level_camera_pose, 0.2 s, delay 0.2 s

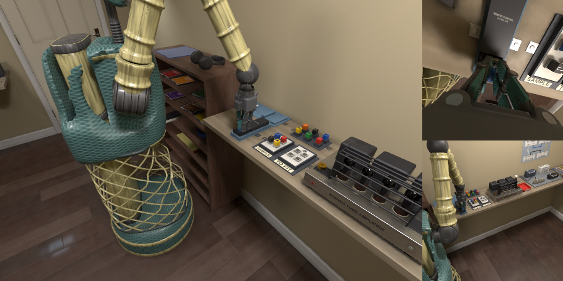R 132 498 812, 0 100 0, 56 0 -83, 14. Base. Camera 548, -1 58 82, 100 2 0
R533625453500600500556500417014 B500500500

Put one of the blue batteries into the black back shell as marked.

R533626453500600500556500417012
